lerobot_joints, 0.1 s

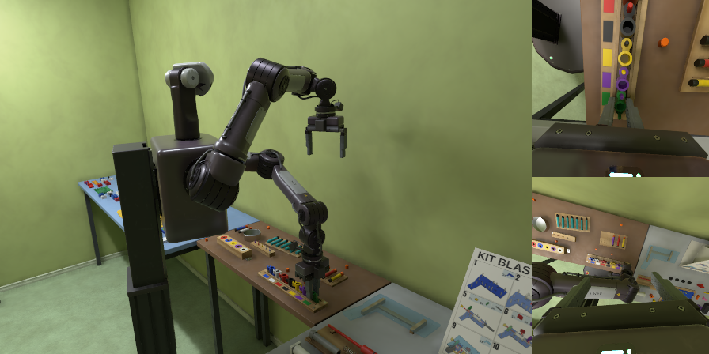R joints 148 -6 -131 70 -72 69 120, 504 -1 487, 0 0 -100, 57 -82 0, 110. L joints 81 -8 -113 75 -67 -4 99, 399 -93 35, -1 1 -100, 96 27 0, 19. Torso joints 729. Base. Camera -94 -1100 741, 32 91 -26, 94 -34 -5
{"right_j1.pos": 148.2, "right_j2.pos": -6.0, "right_j3.pos": -131.3, "right_j4.pos": 70.1, "right_j5.pos": -72.3, "right_j6.pos": 69.2, "right_j7.pos": 119.6, "right_grip.pos": 100, "left_j1.pos": 80.5, "left_j2.pos": -7.9, "left_j3.pos": -112.8, "left_j4.pos": 74.8, "left_j5.pos": -67.3, "left_j6.pos": -3.5, "left_j7.pos": 99.4, "left_grip.pos": 17, "t1.pos": 728.9, "forward.pos": 0.0, "left.pos": 0.0, "turn_left.pos": 0.0}

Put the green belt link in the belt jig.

{"right_j1.pos": 148.1, "right_j2.pos": -6.1, "right_j3.pos": -131.4, "right_j4.pos": 70.0, "right_j5.pos": -72.3, "right_j6.pos": 69.3, "right_j7.pos": 119.5, "right_grip.pos": 100, "left_j1.pos": 80.5, "left_j2.pos": -7.9, "left_j3.pos": -112.9, "left_j4.pos": 74.6, "left_j5.pos": -67.2, "left_j6.pos": -3.5, "left_j7.pos": 99.2, "left_grip.pos": 29, "t1.pos": 728.8, "forward.pos": 0.0, "left.pos": 0.0, "turn_left.pos": 0.0}
